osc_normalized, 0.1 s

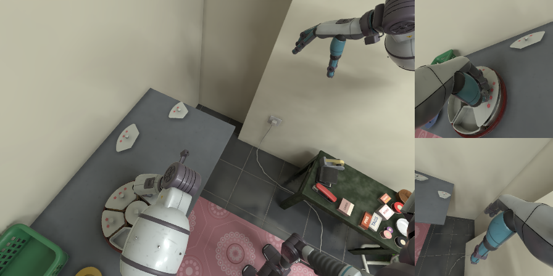R 597 -327 407, 0 0 -100, 100 0 0, 119, tips 21 -14 152, 30 130 154, 6 130 155. L 654 327 91, 0 -1 -100, -67 -74 1, 7, tips 21 -42 153, 34 -69 155, 9 -70 154. Base. Camera 396 352 898, 34 -35 -87, -64 -77 7

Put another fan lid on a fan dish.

[0.000, 0.000, 0.000, 0.000, 0.000, 0.000, -1.00, 0.000, 0.000, 0.000, 0.000, 0.000, 0.000, 0.000, 0.000, 0.000, -0.001, 0.001, -0.010, 0.014, -0.004, 0.014, 1.00, 0.000, 0.000, 0.000, 0.000, 0.000, 0.000, 0.000, 0.000, 0.000, 0.000, 0.000, 0.000]
